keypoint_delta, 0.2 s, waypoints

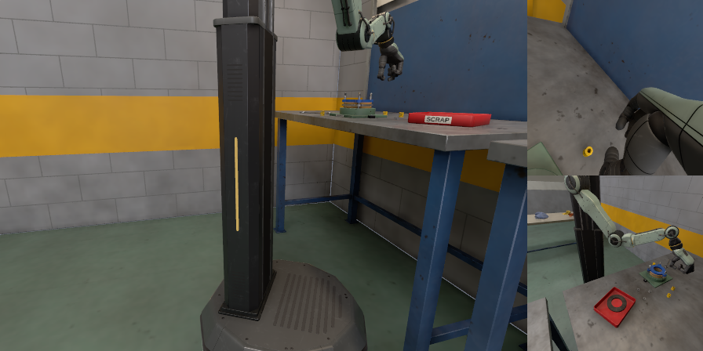R 579 -79 1448, -3 100 -2, 82 4 57, 20, tips 22 27 129, 23 81 130, 8 52 89, -14 48 80. Base. Camera 942, 0 26 97, 100 -1 0

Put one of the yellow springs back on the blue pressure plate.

R508529501510500506494499497t500505499i500497499m501500499r500500499 B500500500
